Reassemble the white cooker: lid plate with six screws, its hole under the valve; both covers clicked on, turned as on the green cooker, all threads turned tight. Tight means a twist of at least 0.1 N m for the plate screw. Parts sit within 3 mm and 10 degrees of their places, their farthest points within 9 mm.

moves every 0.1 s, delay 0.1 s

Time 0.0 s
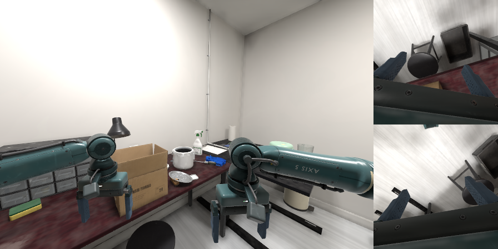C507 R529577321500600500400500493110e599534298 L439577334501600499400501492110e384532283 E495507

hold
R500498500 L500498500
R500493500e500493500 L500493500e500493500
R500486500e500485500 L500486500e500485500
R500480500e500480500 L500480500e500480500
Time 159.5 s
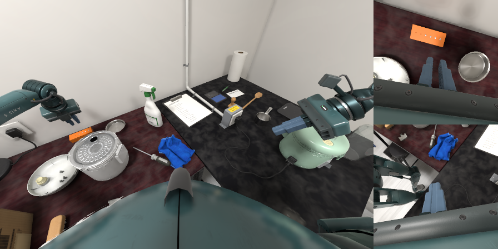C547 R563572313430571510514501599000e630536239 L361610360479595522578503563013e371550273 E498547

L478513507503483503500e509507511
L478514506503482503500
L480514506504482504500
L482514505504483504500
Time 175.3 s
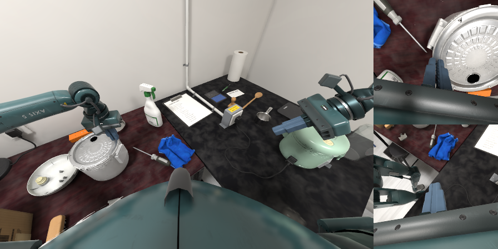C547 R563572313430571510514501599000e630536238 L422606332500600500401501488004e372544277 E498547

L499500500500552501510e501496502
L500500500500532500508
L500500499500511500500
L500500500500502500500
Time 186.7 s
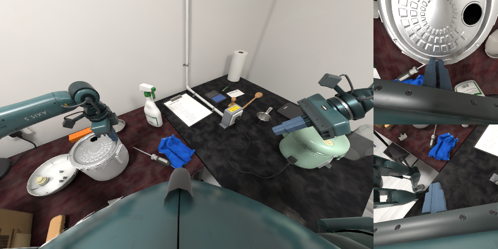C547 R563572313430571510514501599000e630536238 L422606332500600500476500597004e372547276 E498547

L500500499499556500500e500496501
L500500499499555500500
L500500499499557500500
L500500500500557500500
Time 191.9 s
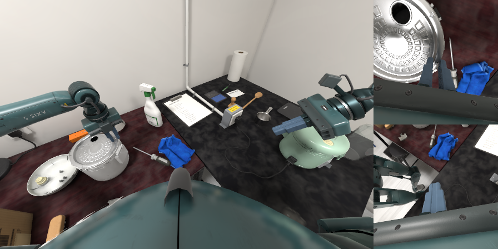C547 R563572313430571510514501599000e630536239 L422606332500600500570500572012e372546276 E498547

L500500500500444499500e500499500
L500500500500445500500
L500500500500444500500
L500501500500448500500
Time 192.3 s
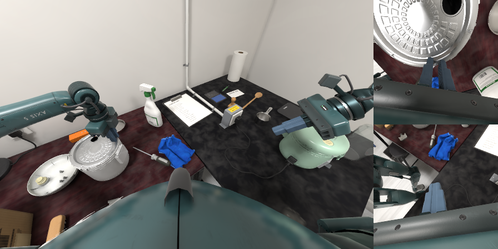C547 R563573313430571510514501599000e630536239 L422606332500600500493500600012e372547276 E498547

L500500500500467500500
L500500500500488500500
hold
hold
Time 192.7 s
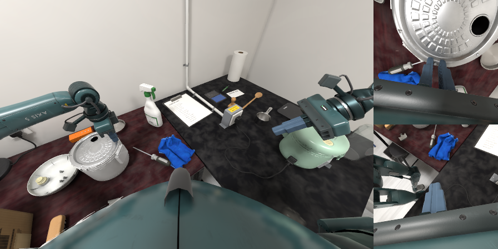C547 R563573313430571510514501599000e630536239 L422606332500600500446501584012e372548276 E498547

L501500500
L501500499
L501500499
hold
hold
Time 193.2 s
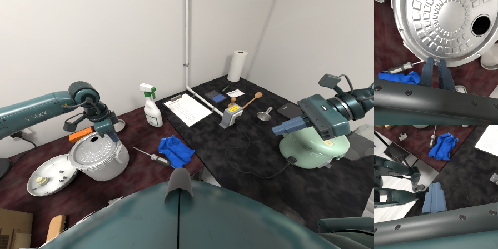C547 R563573313430571510514501599000e630536239 L422606332500600500446500584012e372548276 E498547

L500500500500500500488
hold
hold
hold
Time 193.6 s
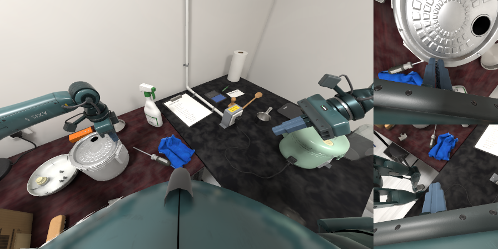C547 R563573313430571510514501599000e630536239 L422606332500600500446500584004e372548276 E498547

L500500500500513500500
L500500500500535500500
L500500500500550500500e500496501
L500500500500555500500
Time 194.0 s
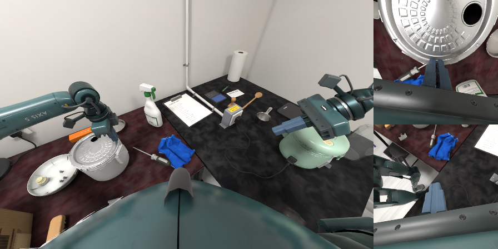C547 R563573313430571510514501599000e630536239 L422606332500600500478500598004e372548276 E498547

L500500500500555500500
L500500500500556500500
L500500500500556501500
L500500499499556501500
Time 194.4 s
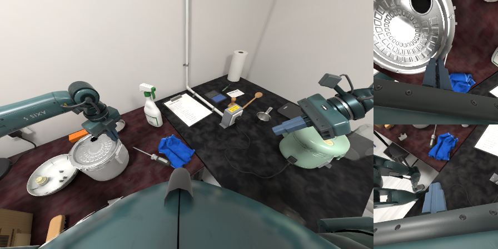C547 R563572313430571510514501599000e630536239 L422606332501600500557499582004e372547276 E498547

L500500499499556501500e500496501
L500500499499556500500
L500500499499556500500
L500500500499557500500
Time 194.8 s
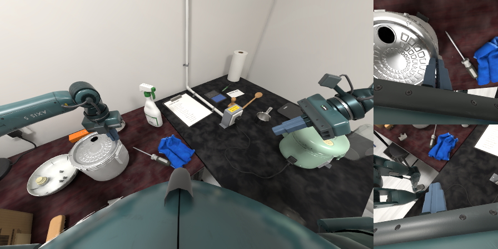C547 R563572313430571510514501599000e630536239 L422606332500600500599500513004e372546277 E498547

L499500500500556500500
L499500500500556500500
L499500500500556501500e500495501
L499500500499556501500
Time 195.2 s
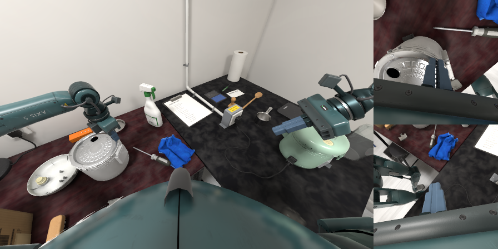C547 R563572313430571510514501599000e630536239 L423606332501600500576500435004e372546276 E498547

L499500500499557500500
L499500500500557500500
L499500500500556500500
L499500500500556501500
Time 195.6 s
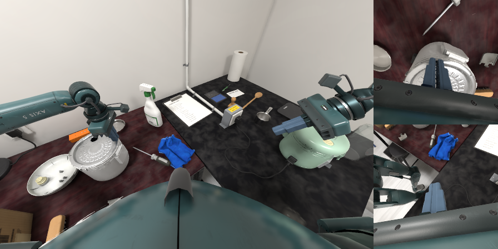C547 R563572313430571510514501599000e630536239 L423606332501600500502500400004e372544277 E498547

L499499500500555501500
L499499500500556501500
L499499500499556500500e500496501
L499500501499556500500
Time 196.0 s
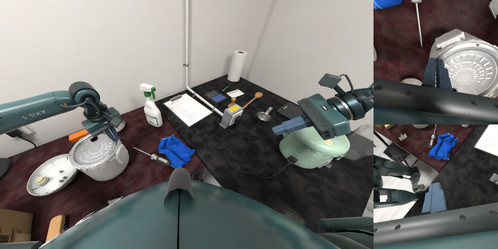C547 R563572313430571510514501599000e630536238 L423606331501600500427500432004e372544276 E498547

L499500501500556501500
L499499501500556501500
L499499500500556500500
L499499500500556500500
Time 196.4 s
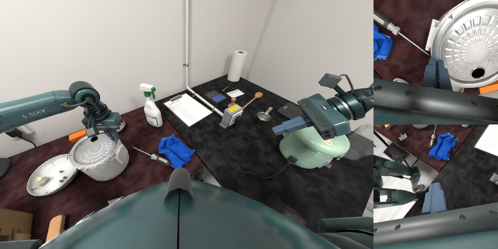C547 R563572313430571510514501599000e630536238 L422606332501600499400501508004e372544277 E498547

L500499500500544501510
L500500501500522501508e500496501
hold
L500500500
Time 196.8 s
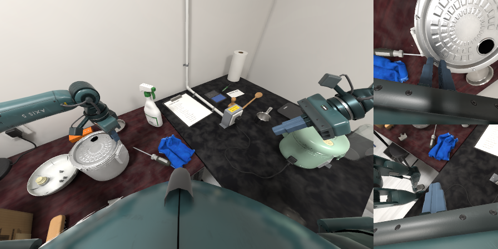C547 R563572313430571510514501599000e630536239 L422606332500600500417500556012e372543277 E498547

L500500499500487500500
L500500500501465500500
L500500500501449500500
L500500500500444500500
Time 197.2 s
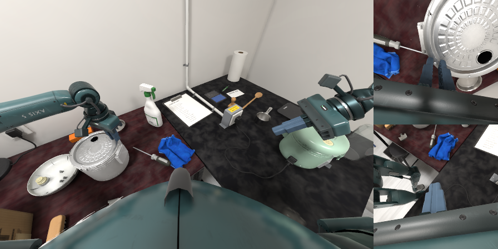C547 R563573313430571510514501599000e630536239 L422606332500600500403500524012e372543277 E498547

L500500500500445500500
L500500500501444500500e500499500
L500500500501444499500
L500500500501444499500
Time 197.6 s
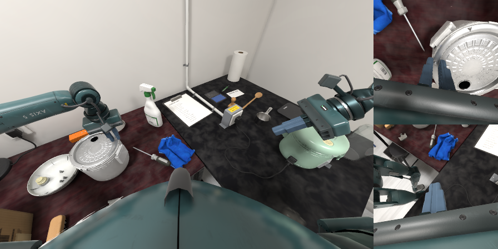C547 R563573313430571510514501599000e630536239 L422606332500600500417500445012e372544277 E498547

L500501500500444500500
L500500500500444500500
L500500500501444500500e500500500
L500500499501443500500
